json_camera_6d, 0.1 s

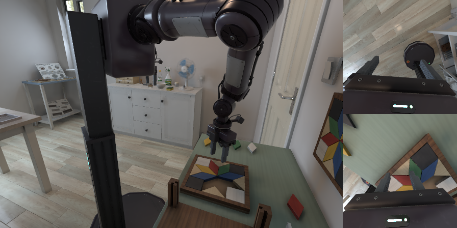R 191 168 676, -1 94 35, 48 31 -82, 51. L -148 -230 1216, -1 94 34, 54 29 -79, 110. Base. Camera 442, 1 -94 -34
{"right": {"position": [0.191, 0.168, 0.676], "rotation": [0.880, -0.155, 0.450, 0.475, 0.310, -0.823], "gripper": 0.051}, "left": {"position": [-0.148, -0.230, 1.216], "rotation": [0.839, -0.178, 0.514, 0.544, 0.288, -0.788], "gripper": 0.110}, "base": [0.000, 0.000, 0.000]}

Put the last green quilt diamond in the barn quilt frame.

{"right": {"position": [0.221, 0.156, 0.711], "rotation": [0.862, -0.164, 0.479, 0.507, 0.296, -0.810], "gripper": 0.051}, "left": {"position": [-0.149, -0.230, 1.216], "rotation": [0.839, -0.180, 0.514, 0.544, 0.287, -0.788], "gripper": 0.110}, "base": [0.000, 0.000, 0.000]}
